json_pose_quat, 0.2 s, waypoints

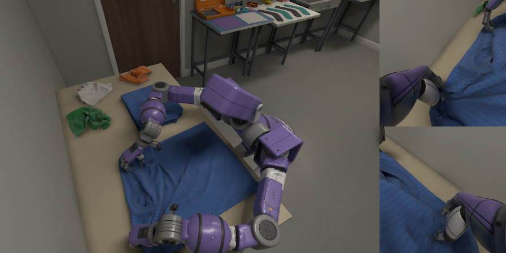R 606 -129 817, 3 0 -100, 100 0 3, 38, tips 15 21 124, 21 74 125, 4 73 125, -13 73 122. L 681 190 829, 3 -2 -100, -82 57 -4, 0, tips 17 -47 121, 24 -58 126, 5 -53 124, -13 -49 121. Base. Camera 664 480 1697, -34 -60 -73, -88 48 2
{"right": {"position": [0.606, -0.129, 0.817], "rotation": [0.010, 0.707, 0.707, 0.013], "gripper": 0.038, "thumb": [0.015, 0.021, 0.124], "index": [0.021, 0.074, 0.125], "middle": [0.004, 0.073, 0.125], "ring": [-0.013, 0.073, 0.122]}, "left": {"position": [0.681, 0.190, 0.829], "rotation": [0.009, -0.462, 0.887, -0.016], "gripper": 0.000, "thumb": [0.017, -0.047, 0.121], "index": [0.024, -0.058, 0.126], "middle": [0.005, -0.053, 0.124], "ring": [-0.013, -0.049, 0.121]}, "base": [0.000, 0.000, 0.000]}

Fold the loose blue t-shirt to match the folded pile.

{"right": {"position": [0.606, -0.129, 0.815], "rotation": [0.009, 0.707, 0.707, 0.012], "gripper": 0.021, "thumb": [0.016, 0.036, 0.121], "index": [0.021, 0.066, 0.124], "middle": [0.004, 0.069, 0.124], "ring": [-0.013, 0.068, 0.121]}, "left": {"position": [0.681, 0.190, 0.828], "thumb": [0.020, -0.075, 0.104], "index": [0.019, -0.033, 0.114], "middle": [0.005, -0.045, 0.120]}}
